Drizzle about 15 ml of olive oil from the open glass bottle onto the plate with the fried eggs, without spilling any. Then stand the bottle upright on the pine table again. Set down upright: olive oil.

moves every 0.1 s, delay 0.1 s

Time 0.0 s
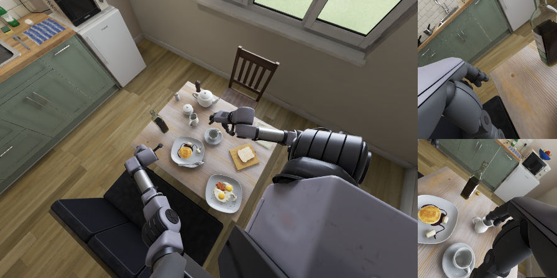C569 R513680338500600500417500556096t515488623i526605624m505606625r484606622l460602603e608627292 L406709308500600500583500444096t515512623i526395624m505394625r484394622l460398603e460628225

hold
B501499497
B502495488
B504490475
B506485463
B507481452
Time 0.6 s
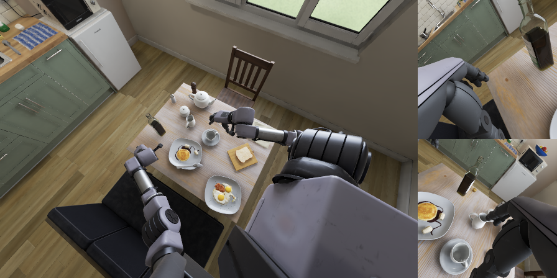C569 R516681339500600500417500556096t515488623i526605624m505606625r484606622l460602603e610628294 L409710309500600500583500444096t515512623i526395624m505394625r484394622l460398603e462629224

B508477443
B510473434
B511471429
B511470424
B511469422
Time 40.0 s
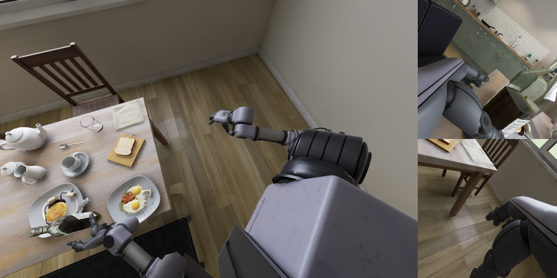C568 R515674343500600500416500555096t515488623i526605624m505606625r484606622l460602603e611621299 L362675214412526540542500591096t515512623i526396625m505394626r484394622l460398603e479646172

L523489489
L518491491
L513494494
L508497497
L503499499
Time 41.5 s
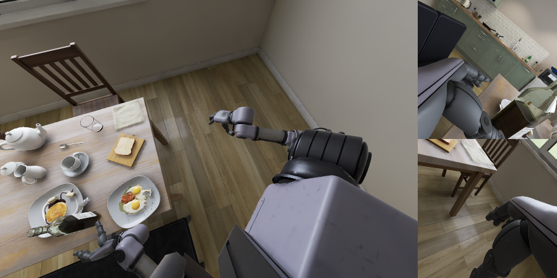C568 R515674343500600500416500555096t515488623i526605624m505606625r484606622l460602603e611621299 L374669209412526540542500591096t515512623i526396625m505394626r484394622l460398603e491646163

hold
hold
hold
hold
hold
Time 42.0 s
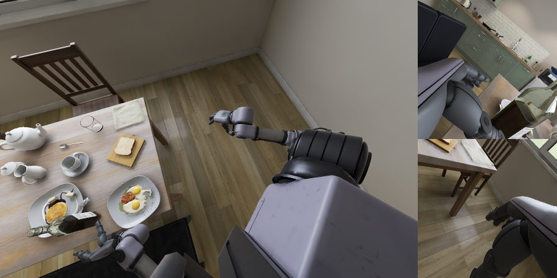C568 R515674343500600500416500555096t515488623i526605624m505606625r484606622l460602603e611621299 L374669209412526540542500591096t515512623i526396625m505394626r484394622l460398603e491646163

hold
hold
hold
hold
hold
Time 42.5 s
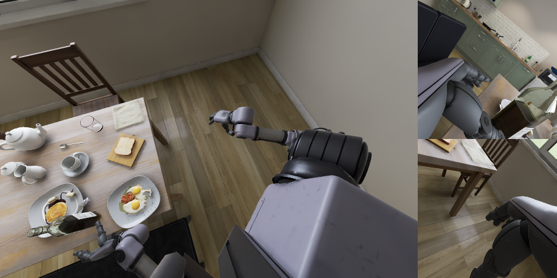C568 R515674343500600500416500555096t515488623i526605624m505606625r484606622l460602603e611621299 L374669209412526540542500591096t515512623i526396625m505394626r484394622l460398603e491646163

hold
hold
hold
hold
hold
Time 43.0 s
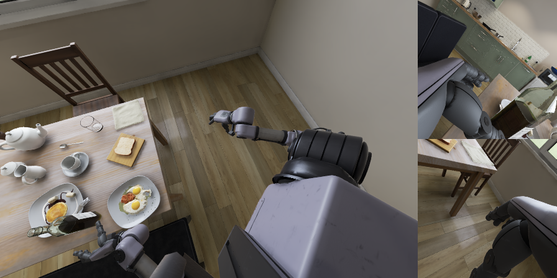C568 R515674343500600500416500555096t515488623i526605624m505606625r484606622l460602603e611621299 L374669209412526540542500591096t515512623i526396625m505394626r484394622l460398603e491646163

hold
hold
hold
hold
hold
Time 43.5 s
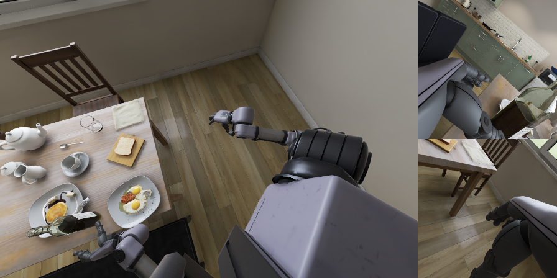C568 R515674343500600500416500555096t515488623i526605624m505606625r484606622l460602603e611621299 L374669209412526540542500591096t515512623i526396625m505394626r484394622l460398603e491646163

hold
hold
hold
hold
hold
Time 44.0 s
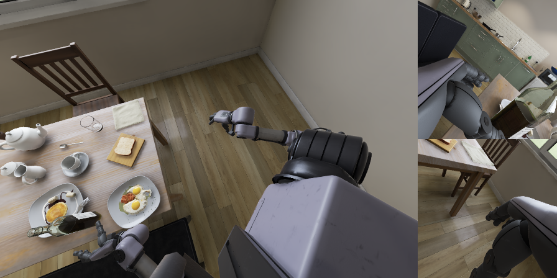C568 R515674343500600500416500555096t515488623i526605624m505606625r484606622l460602603e611621299 L374669209412526540542500591096t515512623i526396625m505394626r484394622l460398603e491646163

hold
hold
hold
hold
hold
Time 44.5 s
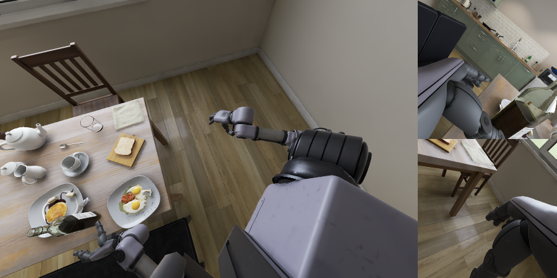C568 R515674343500600500416500555096t515488623i526605624m505606625r484606622l460602603e611621299 L374669209412526540542500591096t515512623i526396625m505394626r484394622l460398603e491646163

hold
hold
hold
hold
hold
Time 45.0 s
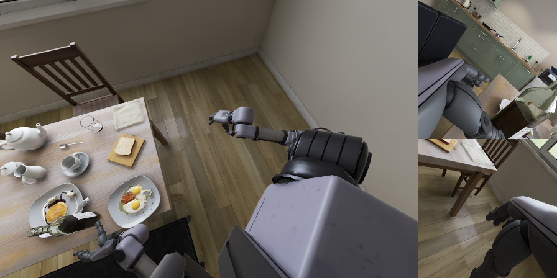C568 R515674343500600500416500555096t515488623i526605624m505606625r484606622l460602603e611621299 L374669209412526540542500591096t515512623i526396625m505394626r484394622l460398603e491646163

done
